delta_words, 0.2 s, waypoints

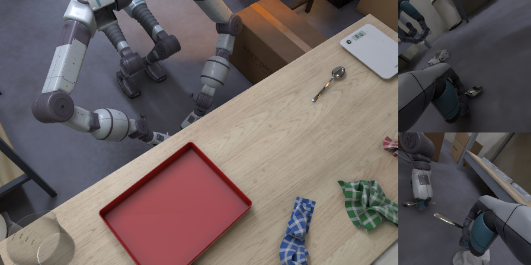R -178 1636 843, 1 100 1, 99 -1 -16, 0, tips 24 46 133, 28 67 135, 9 55 82. L -63 1791 1037, 1 100 1, 65 -1 76, 0, tips 24 -47 133, 27 -68 135, 9 -55 79. Base. Camera 1790, 0 87 50, 100 0 0

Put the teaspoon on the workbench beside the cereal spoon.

R right 0t500502499i501497499m500500500 L up 6 open 1t500497499i500502499m500500500 B500500500
